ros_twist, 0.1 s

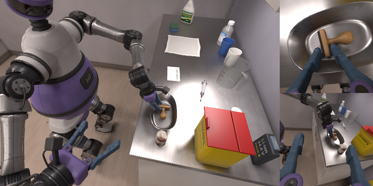R 416 -364 238, 28 91 -29, 95 -31 -3, 100. L 568 -81 34, 45 2 -89, 8 -100 2, 21. Camera 563 -517 639, -13 63 -77, 98 20 0

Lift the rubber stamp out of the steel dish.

right_twist: {linear: {x: 0.000, y: 0.000, z: 0.000}, angular: {x: 0.00, y: 0.00, z: 0.00}}
right_gripper: {position: 0.100}
left_twist: {linear: {x: 0.000, y: 0.000, z: 0.000}, angular: {x: 0.00, y: 0.00, z: 0.00}}
left_gripper: {position: 0.000}
